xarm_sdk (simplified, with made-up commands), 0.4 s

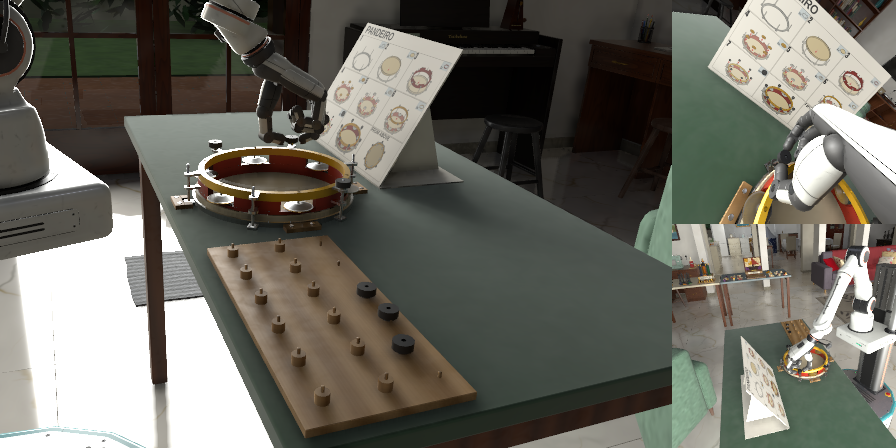R 639 99 56, 0 0 -100, 96 -27 0, 14, tips 24 42 154, 25 92 157, 9 62 105, -14 57 94, -30 55 84. Base. Camera -146 -936 426, 61 69 -38, 76 -64 6
arm.set_servo_cartesian([639.2, 98.7, 55.8, -180.0, 0.3, 74.2])
arm.set_gripper_position(85)
arm.move_thumb(24.5, 41.5, 154.5)
arm.move_index(24.9, 91.5, 156.6)
arm.move_middle(8.6, 61.5, 104.8)
arm.move_ring(-14.3, 57.3, 93.7)
arm.move_little(-30.3, 55.3, 84.4)
base.move(0.0, 0.0, 0.0)

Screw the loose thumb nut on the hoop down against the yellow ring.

arm.set_servo_cartesian([639.6, 98.4, 55.5, -180.0, 0.0, 73.9])
arm.set_gripper_position(40)
arm.move_thumb(24.5, 46.6, 154.4)
arm.move_index(24.9, 86.6, 156.6)
arm.move_middle(8.6, 61.5, 105.8)
arm.move_ring(-14.5, 57.5, 93.2)
arm.move_little(-30.0, 55.0, 84.2)
base.move(0.0, -0.1, 0.0)
